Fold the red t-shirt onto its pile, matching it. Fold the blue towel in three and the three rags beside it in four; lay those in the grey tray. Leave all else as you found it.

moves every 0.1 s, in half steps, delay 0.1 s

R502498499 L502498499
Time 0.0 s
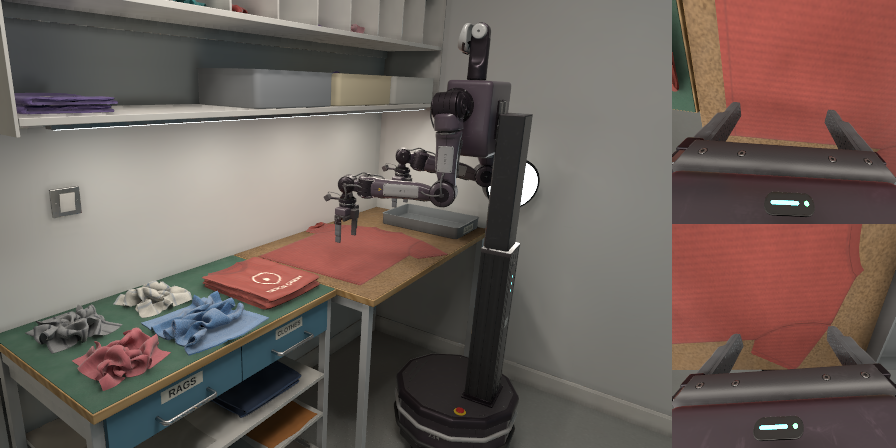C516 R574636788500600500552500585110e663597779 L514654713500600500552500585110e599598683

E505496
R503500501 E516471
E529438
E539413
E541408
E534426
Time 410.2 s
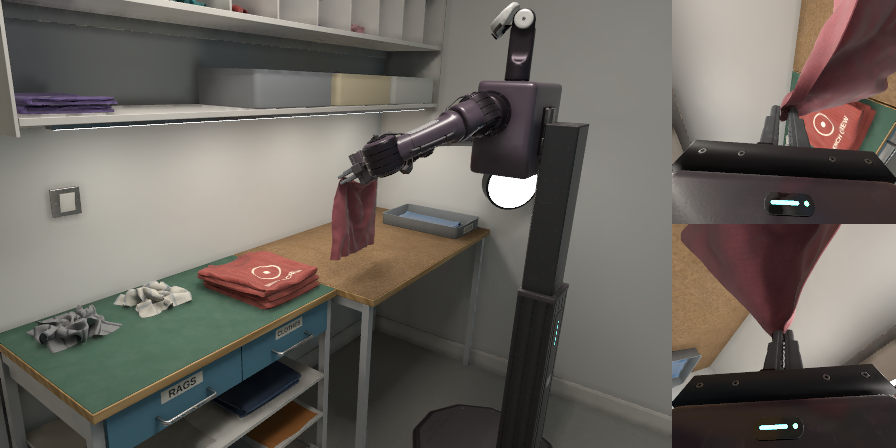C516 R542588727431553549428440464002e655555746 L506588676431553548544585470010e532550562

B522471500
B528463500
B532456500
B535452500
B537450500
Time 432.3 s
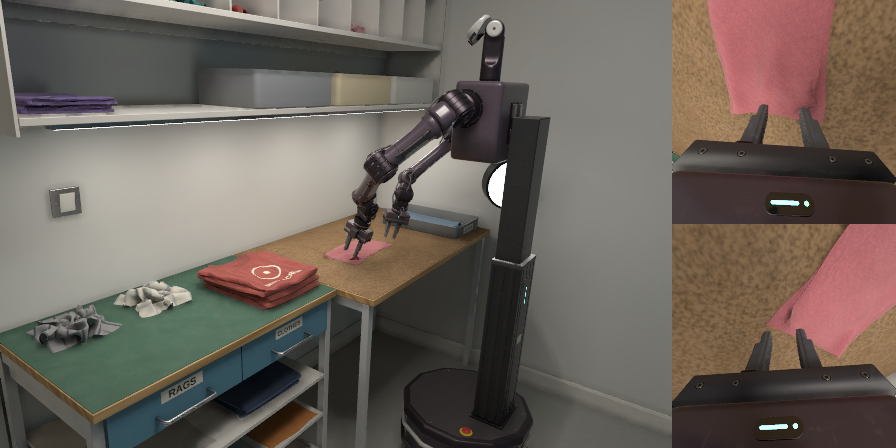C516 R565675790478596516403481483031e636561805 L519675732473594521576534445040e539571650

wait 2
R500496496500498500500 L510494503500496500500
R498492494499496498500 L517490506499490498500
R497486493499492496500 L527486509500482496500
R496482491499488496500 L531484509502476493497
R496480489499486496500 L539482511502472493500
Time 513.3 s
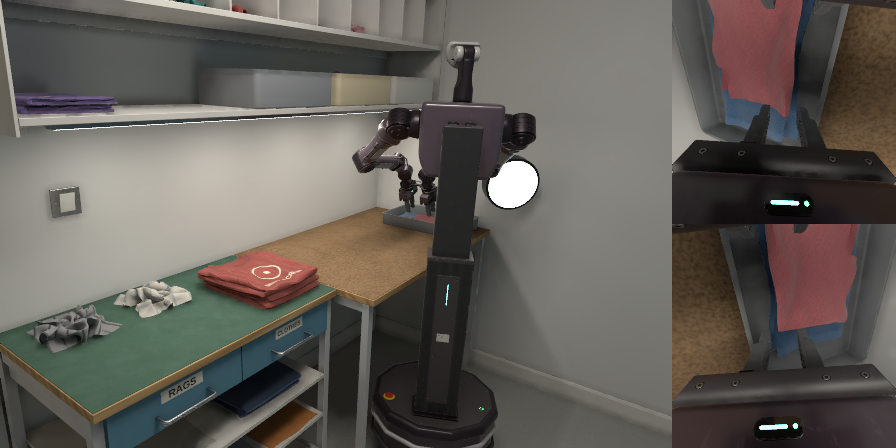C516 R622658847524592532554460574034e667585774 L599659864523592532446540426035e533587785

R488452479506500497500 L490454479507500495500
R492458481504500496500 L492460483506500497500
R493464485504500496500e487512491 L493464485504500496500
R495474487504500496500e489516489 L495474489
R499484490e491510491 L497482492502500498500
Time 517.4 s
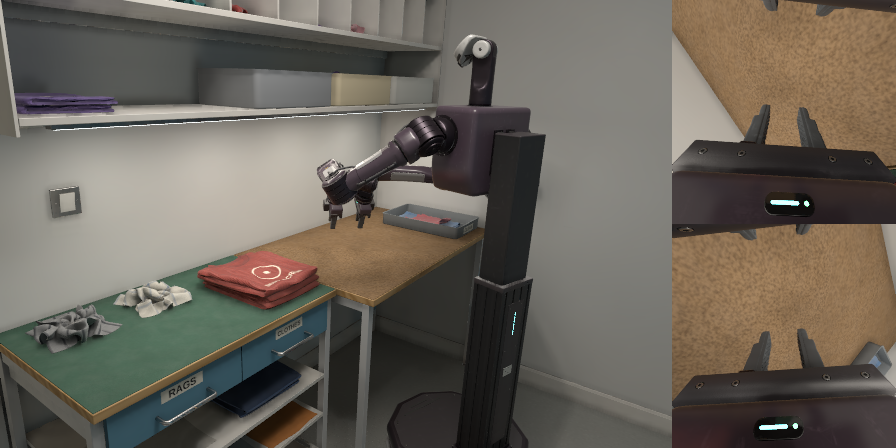C516 R525646736490588546481453586034e611590727 L497646730490588546519547414035e507584629

B461524561
B466521551
B474516539
B484511526
B493505512
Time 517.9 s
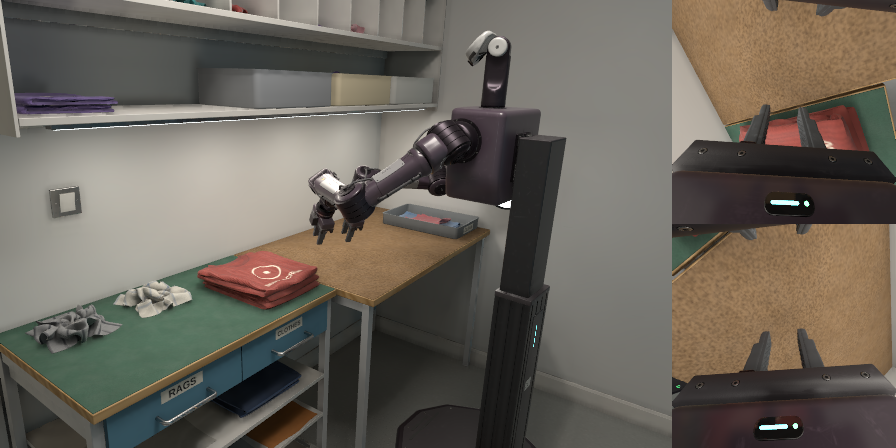C516 R512646692481588543464453581034e598590699 L486646681481588543536547419035e517584581

B499503503
B500506500
B499513500
B498520501
B497526502
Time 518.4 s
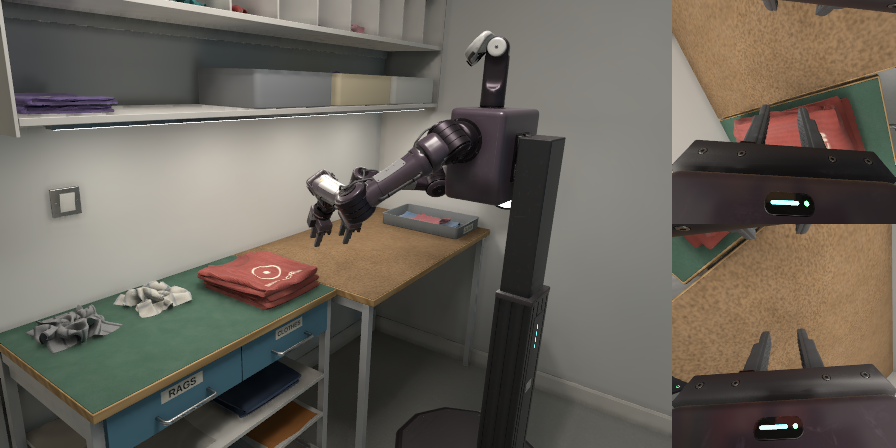C516 R510647689481589542464454581034e595590694 L484646678481589542536547419035e517584574

B496531502
B496535501
B495539501
B495543502
B495547503
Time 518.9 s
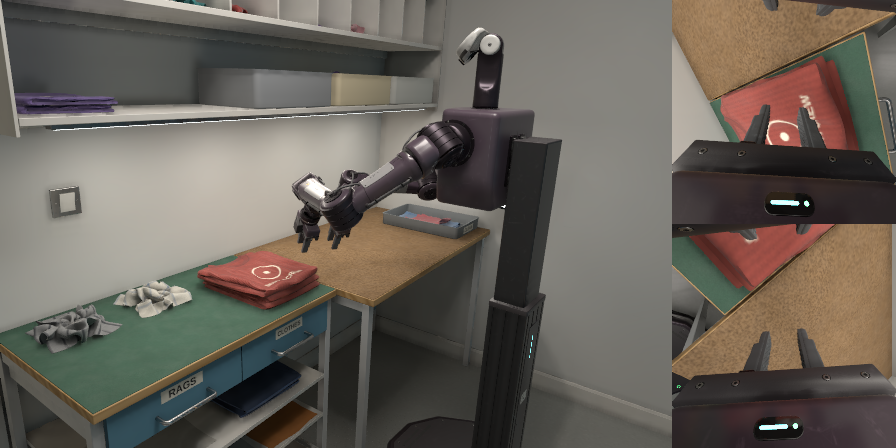C516 R499646671480588542463453580034e585590678 L473646659480588543537547420035e507584558

B494551503
B493553503
B493555503
B494557503
B493559503
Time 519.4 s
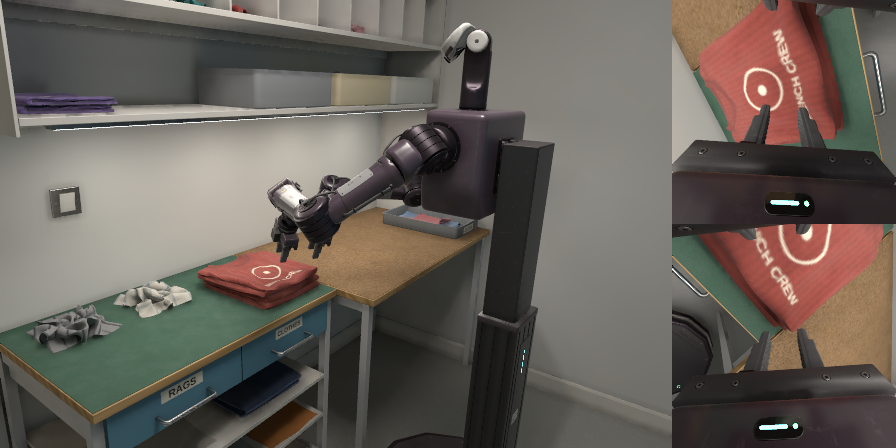C516 R482646644480588542462453580034e569590654 L456646632480588542538547420035e493584533

B493559503
B493558503
B494557503
B493557503
B493555503
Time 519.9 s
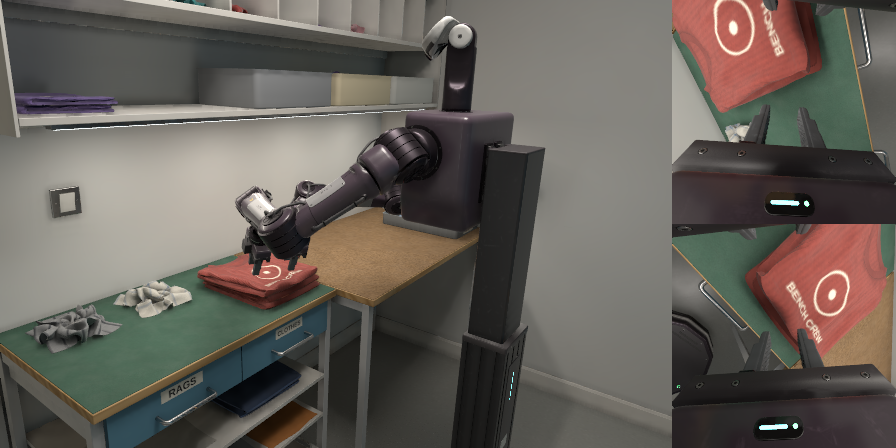C516 R464646615479588542461453579034e551590626 L439646603479588542539547421035e476584504

B494552503
B495549503
B495545502
B495541502
B496537502
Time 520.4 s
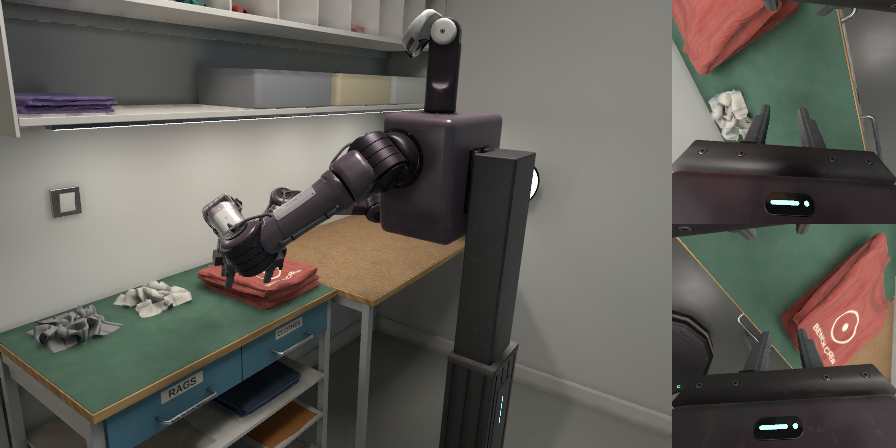C516 R449646590479588542460453579034e536590601 L424646578479588542540547421035e462584478

B496533502
B497527501
B497522501
B498516501
B499511500
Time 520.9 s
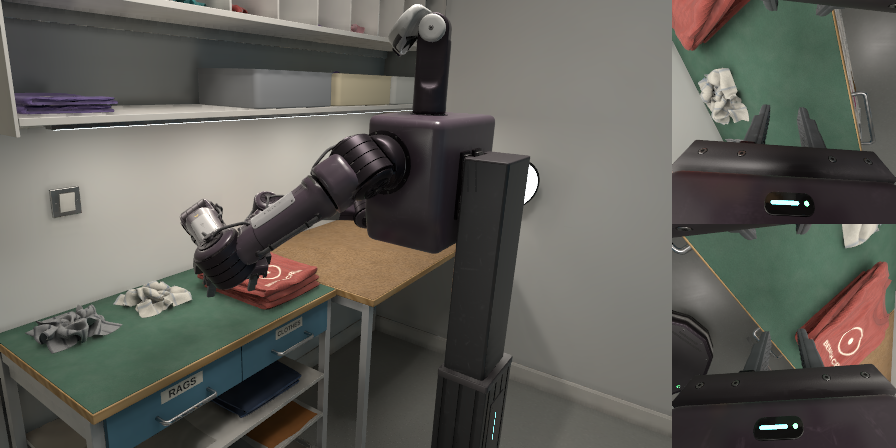C516 R441646576479588542460453579034e527590586 L416646563479588542540547421035e453584463

hold
B502504500
B506510501
B511519500
B516528500
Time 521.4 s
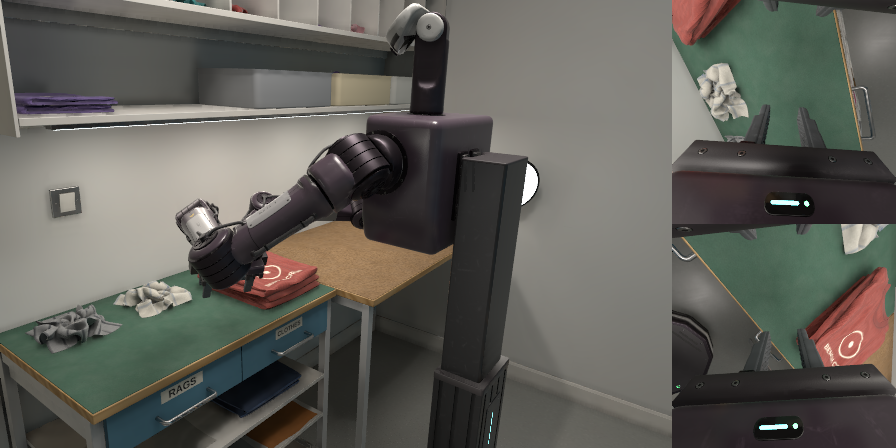C516 R438646574478588541460453579034e523590583 L413646561478588542540547421035e450584460

B521535500
B525542501
B528547501
B530551500
B531553500
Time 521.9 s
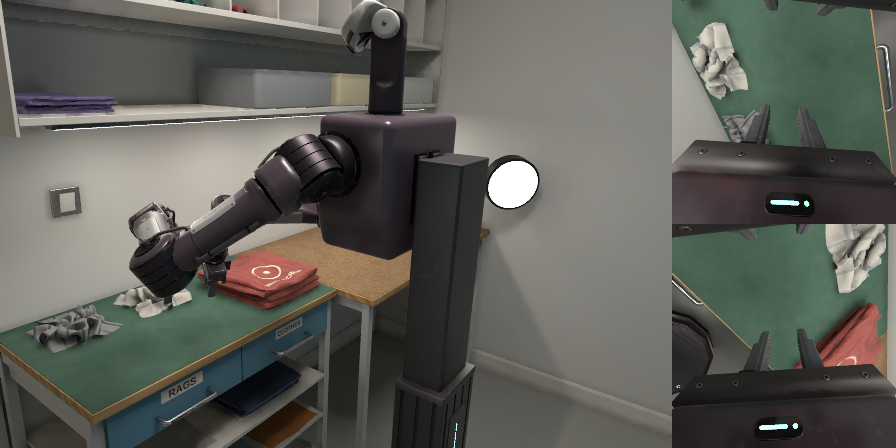C516 R413646563479588542460453579034e501589573 L388646550479588542540547421035e428584450

B532555500
B533555501
B532554501
B531551500
B528547500
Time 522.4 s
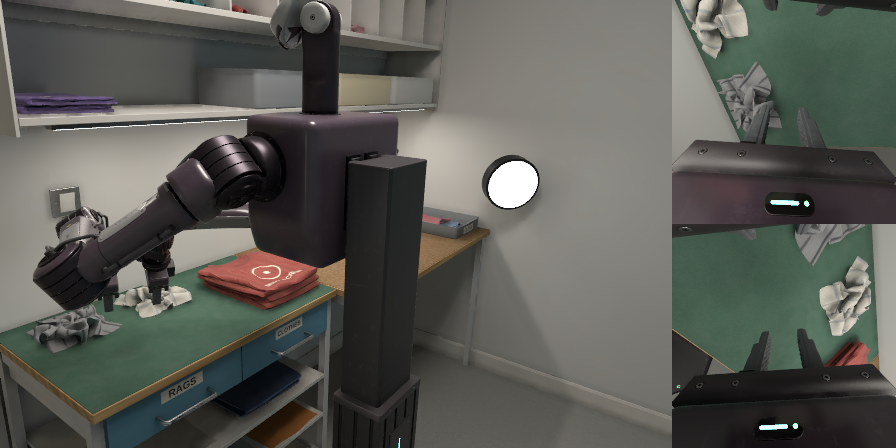C516 R381646549479588542459453579034e469590560 L355646536479588542541547422035e396584437

B525542500
B521536500
B517529500
B512521501
B508513501
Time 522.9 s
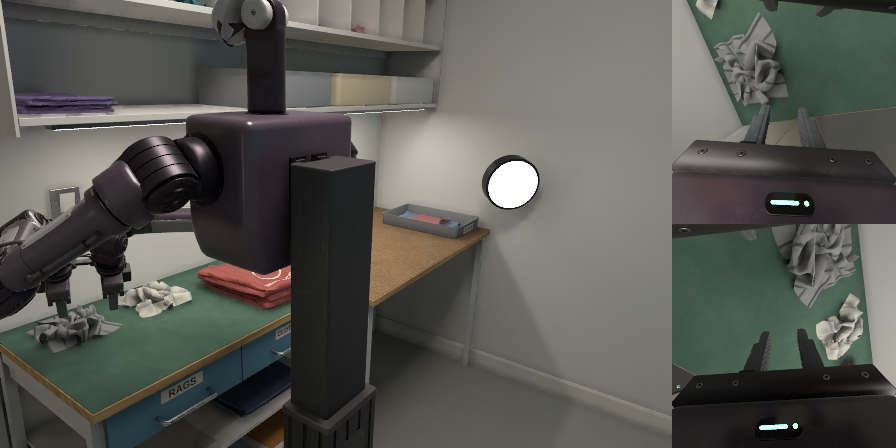C516 R359646540479588542459453579034e445590550 L333646527479588542541547422035e373584427

hold
hold
hold
hold
hold
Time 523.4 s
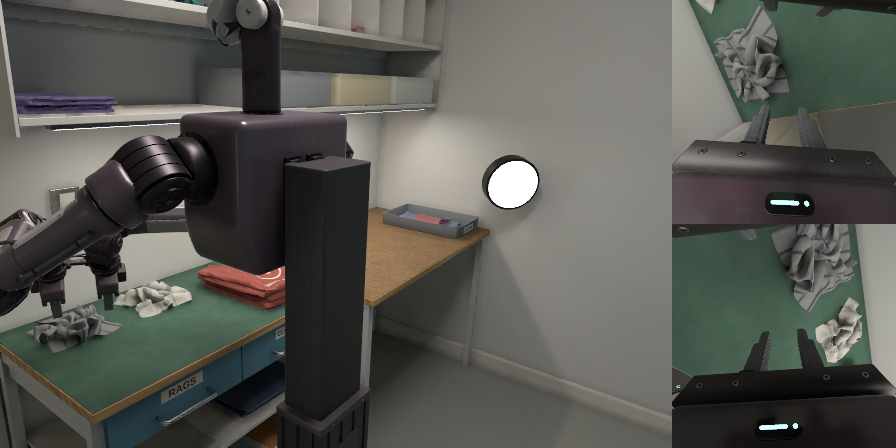C516 R358646539478588541460453579034e442590548 L332646527478588542540547421035e369584425

hold
hold
hold
hold
R505496507499496498500 L503496503497500499500
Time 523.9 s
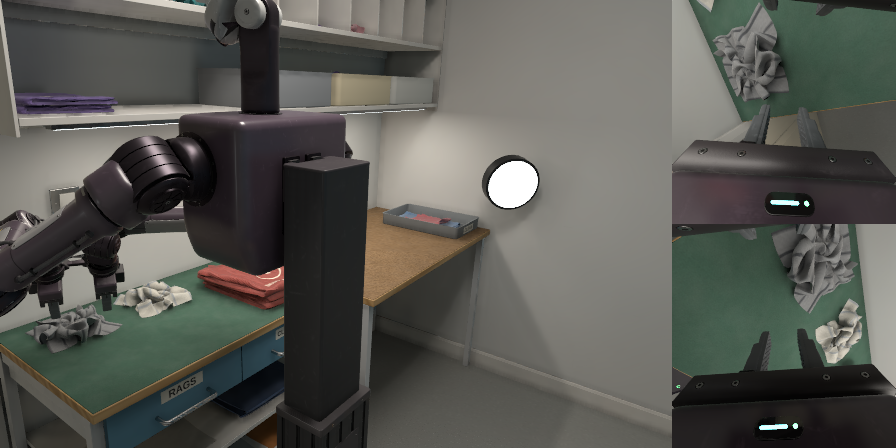C516 R357646539479588542459453578034e441590548 L331646526478588542541547422035e369584425

R502496512497492497500e502498510 L502498506
R503496518496488495500e508502514 L502498510495500498500
R502496523495484493500e508502516 L504498511492500497500
R502496529495480491500e507500519 L504494516490500495500
R503496531495478491500e505500519 L504496516490500495500
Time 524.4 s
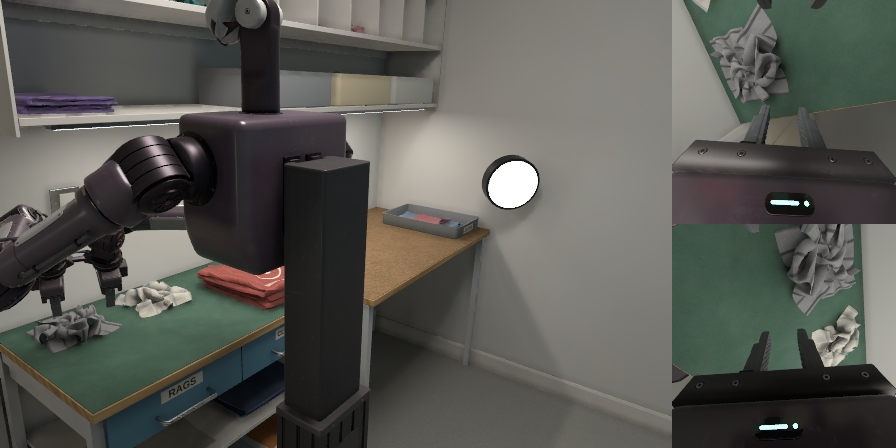C516 R356646543479591536449458575034e443591551 L331646528481591537542542419035e368584430

R503494531495476491500e505498518 L502494516490500495500
R502494529492476490500e503496514 L504494516490500495500
R503494531492478490500e500494511 L504494516490500495500
R503494531495478491500e498492511 L503496514490500495500
R503494531495478491500e497492510 L502494516490502495500
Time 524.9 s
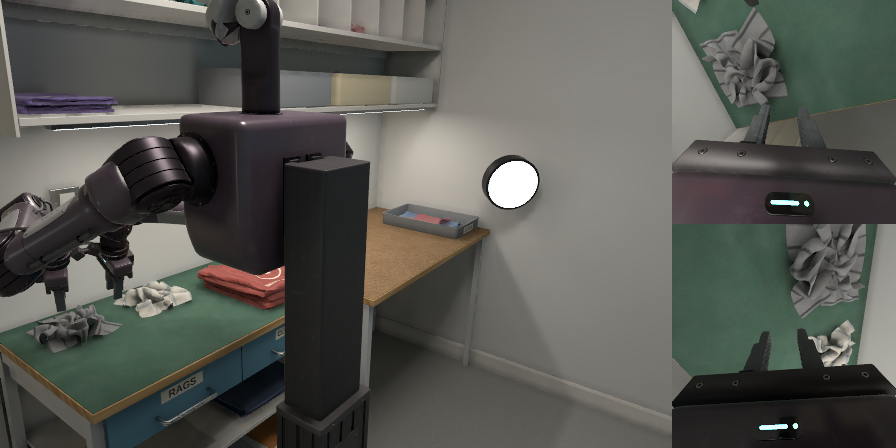C516 R356645552480595525430468564034e445591554 L331645533485595528543532416035e366582442

R503494531494478489500e495490508 L504494516490502495497
R503494531494478489500e492486507 L504494516490500495500
R503494531495478491500e490484508 L504494516490500495500
R505494530493478492500e488484509 L504494516490500495500
R506494532492478490500e486480509 L504494516490500495500
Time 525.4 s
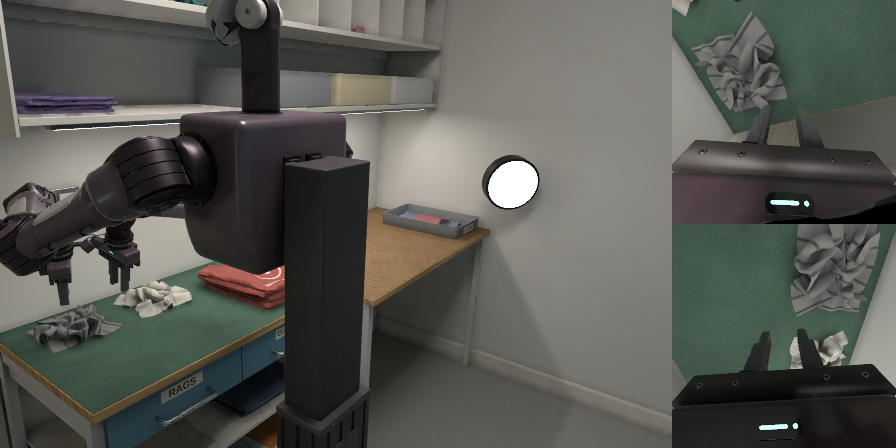C516 R356644561485598516415479549034e444589556 L331644537490598519544521413032e365578454

R505494530494476489500e486476508 L504494516490500495500
R503494531495478491500e485472510 L503494514492500495500
R505494530495478491500e482466515 L503494514490500495500
R506494532495478491500 L503494514490500495500
R506494532495478491500 L504494516490500495500
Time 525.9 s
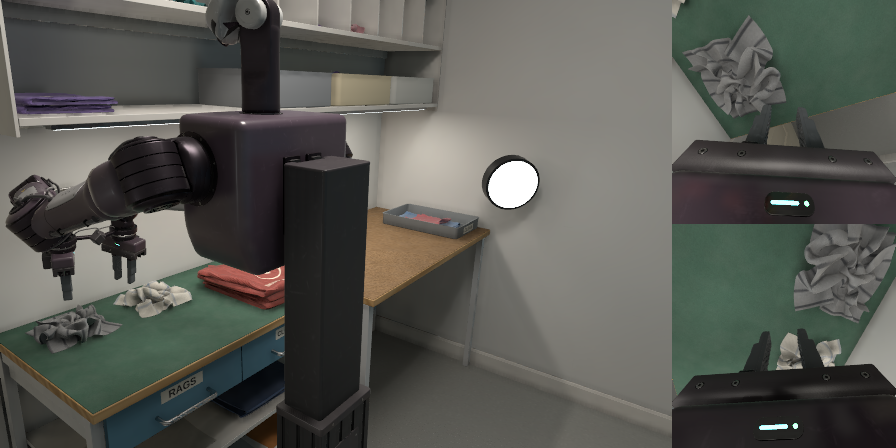C516 R356643569491599507405490530034e440583558 L331643542495599509545510411032e367571468

R506494532494478489500 L504494516490500495500
R505492526495480491500 L505492513492500497500
R506492521495484493500 L505492507495500498500
R506496515496488495500 L505494502495500498500
R505496507499492498500 L506496500
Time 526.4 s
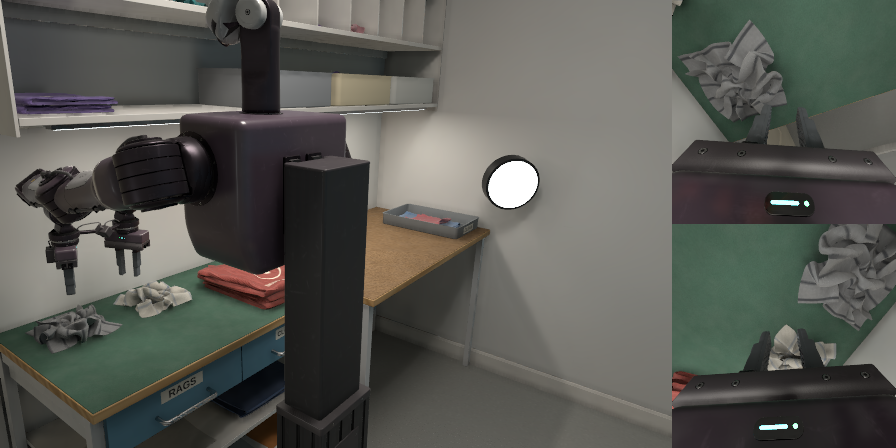C516 R356642578499600500401499512034e435571562 L331642546499600501545502411032e372562483

R507496502500496500500 L509496496498500501500
hold
L507498491500500500500
hold
hold
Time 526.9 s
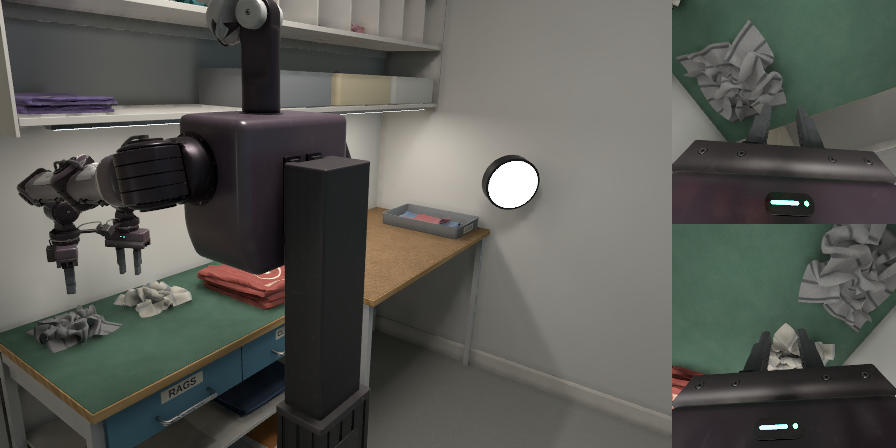C516 R356642579500600500400500509034e434568562 L331642547500600500545500411032e376557490

hold
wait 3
R507496495
hold
hold
hold
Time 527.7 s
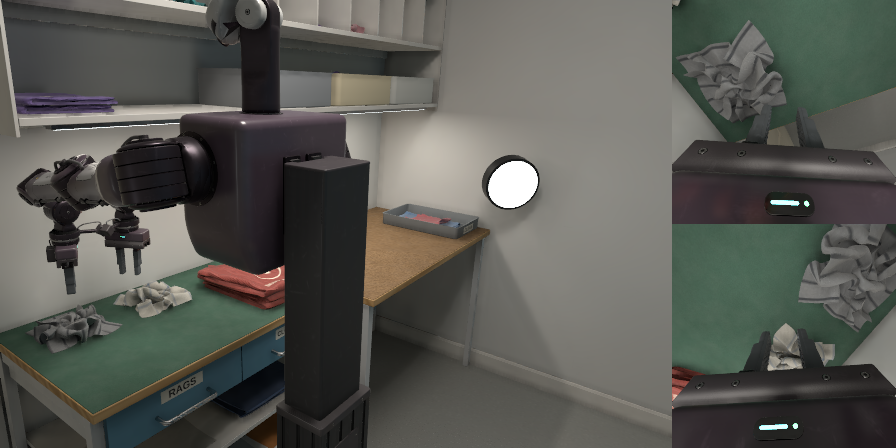C516 R357642578500600500400500509034e434568562 L331642547500600500545500411032e376557490

B503501502
B511505505
B521509509
B526511512
B524511511
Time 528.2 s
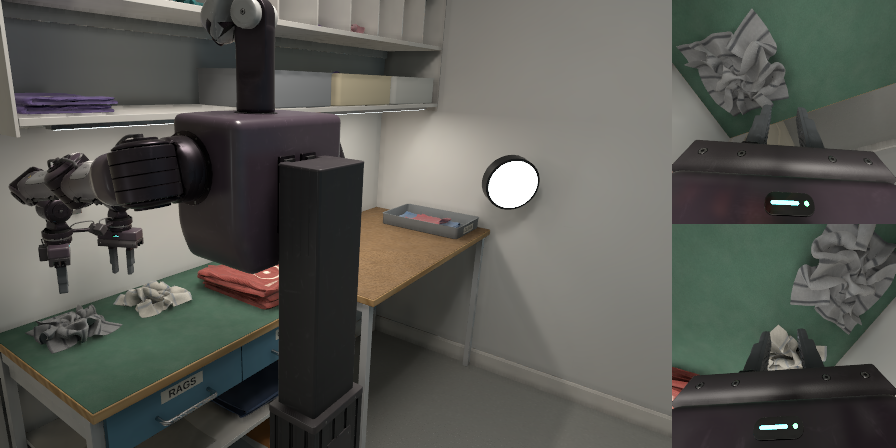C516 R349642578499600500400499507034e428568563 L324642545499600500546500411032e372557490

B515507507
hold
hold
hold
L518492490
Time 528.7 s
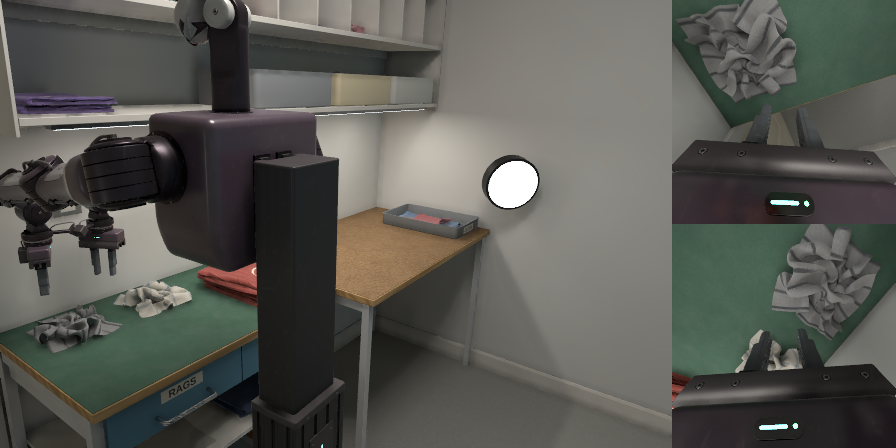C516 R341642576500600500400500506034e419569563 L316642544500600500548500412032e363557488

R501502497
hold
R499500498 L502502493
L507496496
R509494497
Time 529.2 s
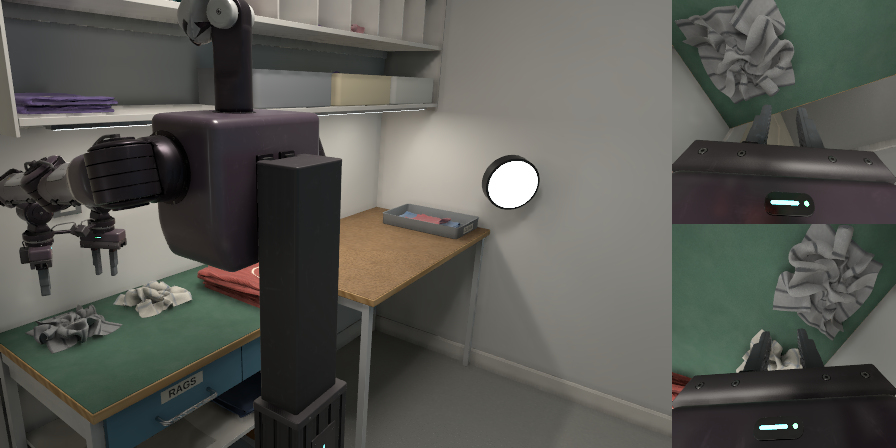C516 R340642576500600500400500506034e419568563 L316643544500600500548500412032e364558488

hold
R508500497 L509500490
R506510498e496504499 L508510491e504510505
R504526499e496522499 L508526491e504526505
R504540499e497536499 L508538493e504536505
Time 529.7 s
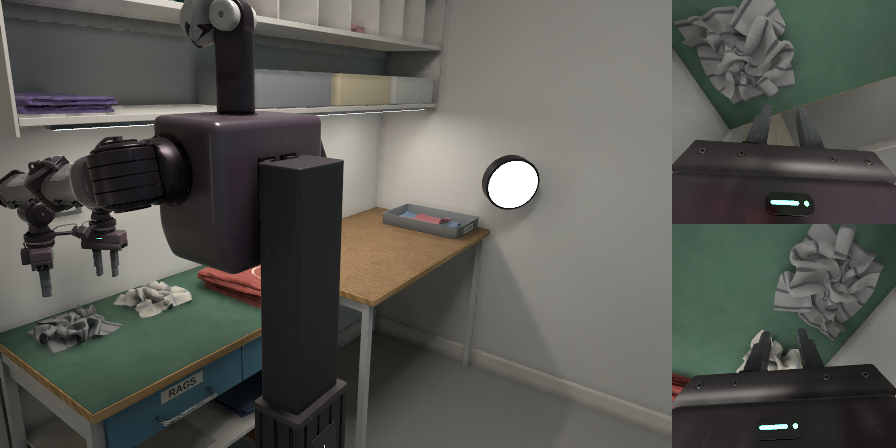C516 R341644576500600500400500506034e419569563 L316645544500600500548500412032e364558489

R506548498e499538496 L506548494e507538508
R506542498e497534497 L508544493e507536508
R505534496e497532499 L510534492e503536503
R505532496e497532499 L510530492e501536502
R508534497e497532499 L508532491e501536502
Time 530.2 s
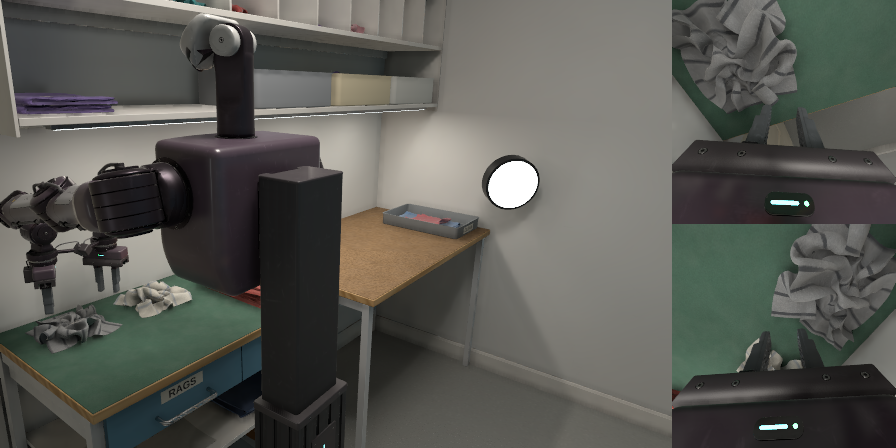C516 R341656577500600500400500506034e419580563 L316657544500600500548500412032e365569490

R506536498e496532499 L508534493e501536504
R506534498e496532499 L508534493e501538504
R506526498e496532499 L508528493e497538499
R506512498e496518499 L508512493e497524497
Le501508502
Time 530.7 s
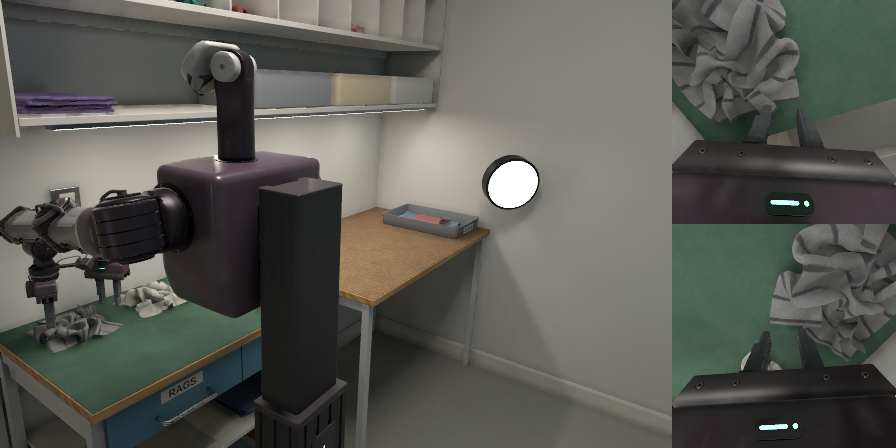C516 R341666577500600500400500506034e419591563 L316666544500600500548500412032e364579489

hold
hold
hold
R508506497500502500497 L510504492500502500500e499508496
R508512497500506500500 L511512490500506500500
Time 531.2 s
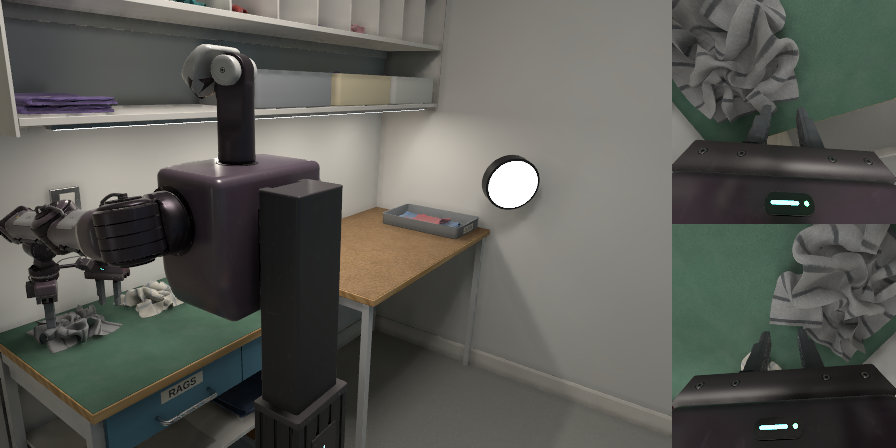C516 R341666576500600500400500506034e419592563 L316666544500600500548500412032e364581489

R510520499500508500500 L514520485500510500500
R512526498500510500500 L516524484500512500497
R514532497500512500500 L516528484500514500500e494534477
R514534497500512500497 L516532484500516500500e497534480
R510536499500510500500 L513536487502514499500e506518498
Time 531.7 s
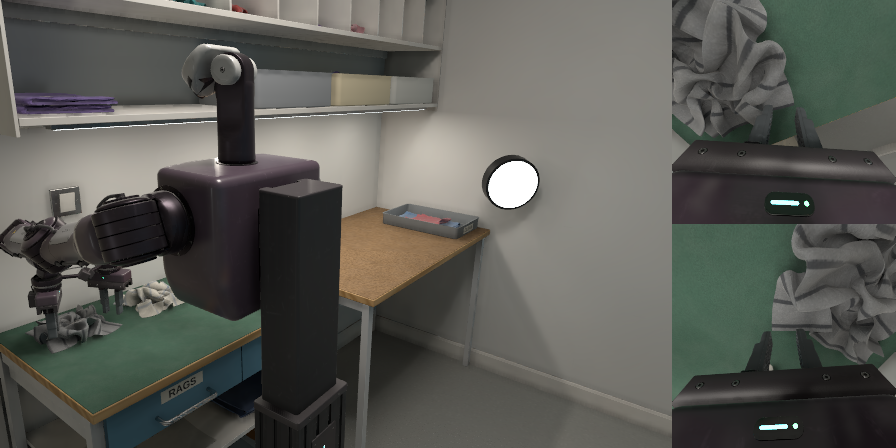C516 R342673576500600500401500515028e420596563 L319673541500600499538499407029e362588483

R504534501501508502500 L505532496503510501500e512500517
R500526500 L497524505e521484537
R500522500 L496518508e526476546
R498510501500500500500e492494490 L506514504e518486528
R502504499e497500492 L503506501e503504501
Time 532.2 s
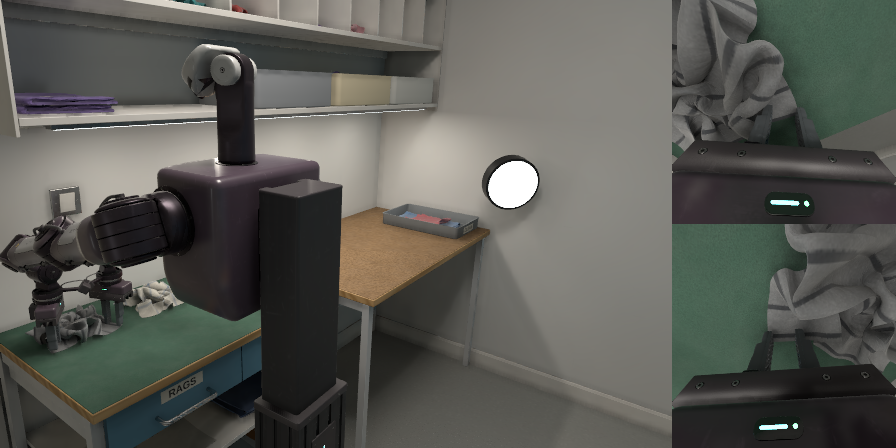C516 R342682577500600500402500520028e420597562 L318681543500600500532500405029e365589487

L503500495e497508492
Le499502498
hold
L507496496500500500500
hold
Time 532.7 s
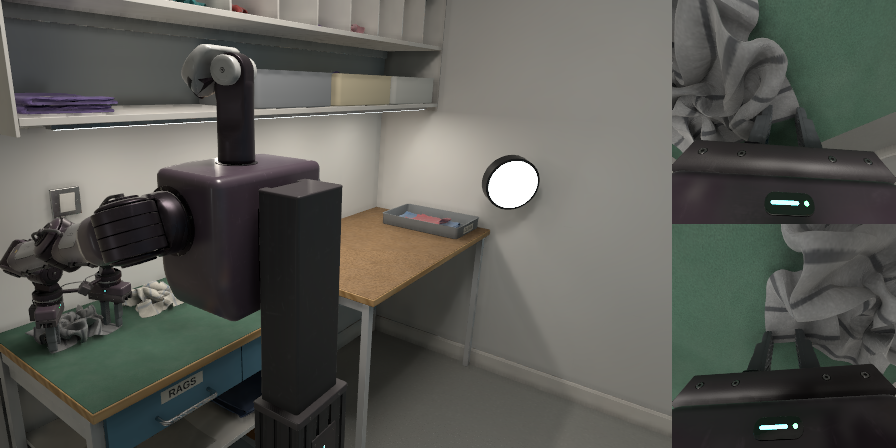C516 R341682577500600500402500520028e421598561 L317682543500600500532500405029e365589487

hold
hold
hold
R506500498 L507498496
R506504498 L507504496
R508506497 L507510496
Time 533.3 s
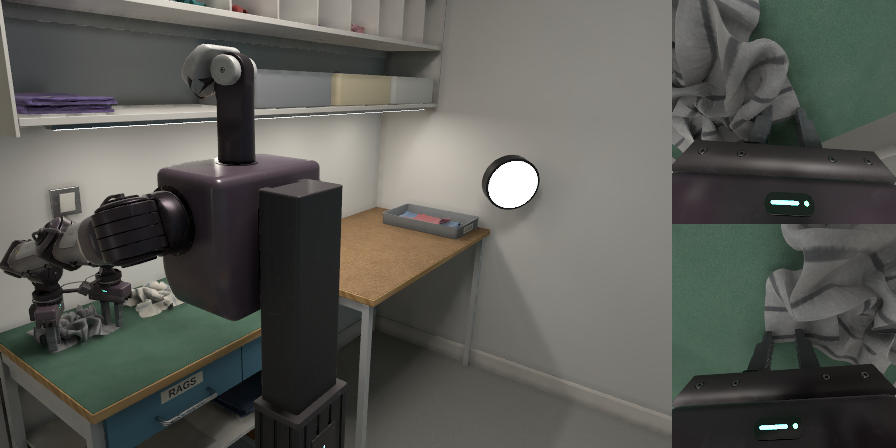C516 R341683577500600500402500520028e420598561 L317683543500600500532500405029e365589487

R508506497 L506510494
R508508497 L508512493500500500497
hold
hold
R508510497 L506510494500500500509
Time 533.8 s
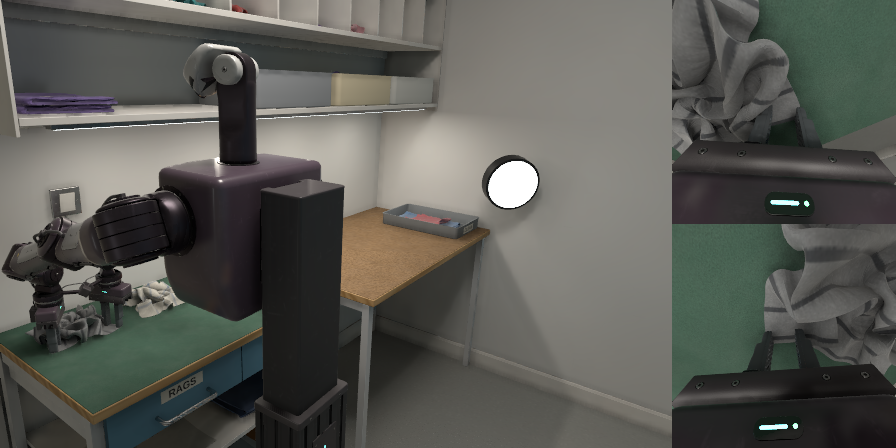C516 R341683577500600500402500520028e420598560 L317683543500600500532500405029e366589488

R508510497500500500497 L508510493500500500505
hold
hold
R508508497
L506510494499500498490
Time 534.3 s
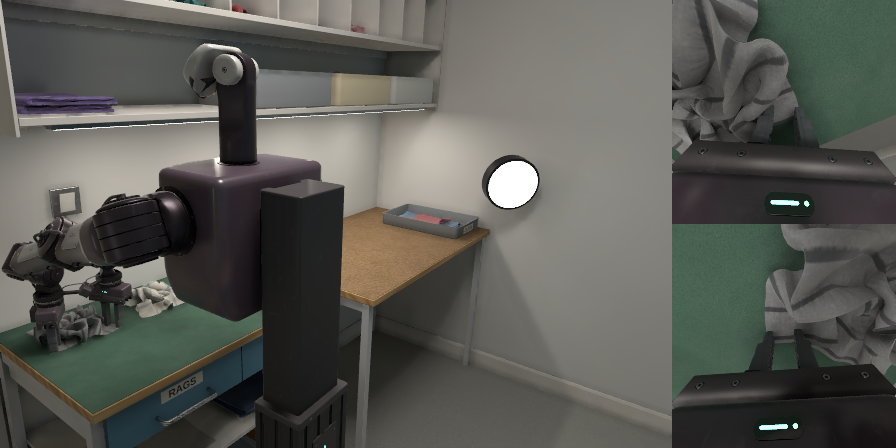C516 R341683577500600500402499519025e420598560 L317683543499600500532500405025e366589487

L506510494499500498490
R506508498499500498495 L506510494500500500505
hold
R508510497500502500500
R508508497
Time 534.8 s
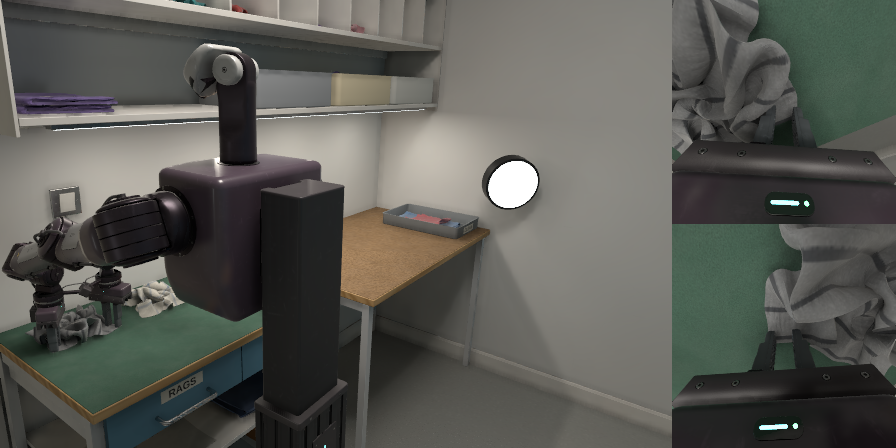C516 R341683577500600500402500519021e420597560 L317683543499600500531500405021e366589488

R508508497500500500497 L506512494499498498497
hold
L508510493500500500500
R508510497
L506510494
